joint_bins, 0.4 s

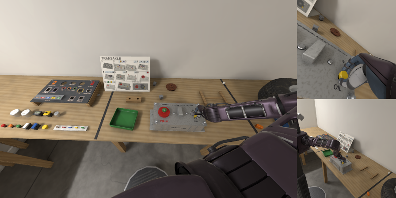R joints -7 101 -44 125 13 -49 117, 322 -425 122, 0 0 -100, 80 -60 0, 19, tips 13 21 104, 20 52 105, 6 53 105, -8 36 48, -18 35 43. Torso joints 802. Base. Head -20 50. Camera 122 -30 669, 60 -22 -77, -34 -94 0

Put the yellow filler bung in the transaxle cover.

127 124 128 126 127 128 126 13 128 128 128 128 128 128 127 129 129 128 128 128 128 128 128 128 128 128 128 128 128
